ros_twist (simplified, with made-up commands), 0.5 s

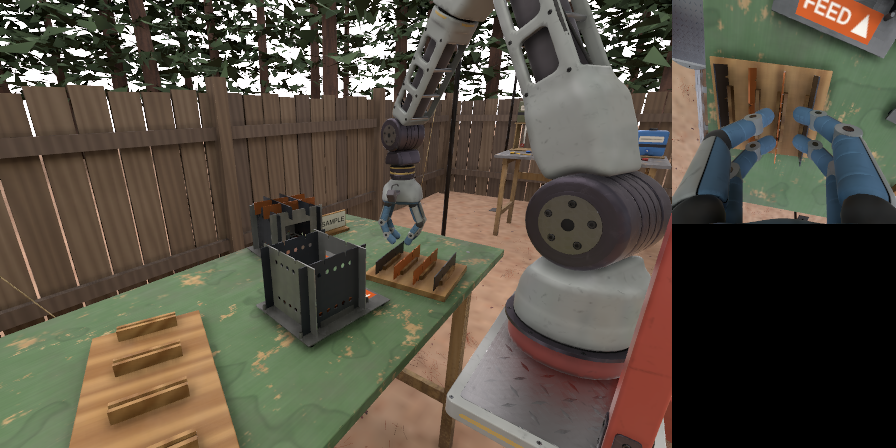R 664 -155 109, -5 0 -100, 97 24 -5, 20, tips 18 -18 147, 18 18 147, -18 18 147, -18 -18 146. Camera 274 558 414, 62 -72 -32, -76 -65 -2

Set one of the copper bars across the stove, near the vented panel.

twist: {linear: {x: -0.009, y: -0.038, z: -0.053}, angular: {x: -0.02, y: 0.00, z: -0.23}}
gripper: {position: 0.021}
thumb: {thumb_x: 0.000, thumb_y: 0.000, thumb_z: 0.000}
index: {index_x: 0.000, index_y: 0.000, index_z: 0.000}
middle: {middle_x: 0.000, middle_y: 0.000, middle_z: 0.000}
ring: {ring_x: 0.000, ring_y: 0.000, ring_z: 0.000}
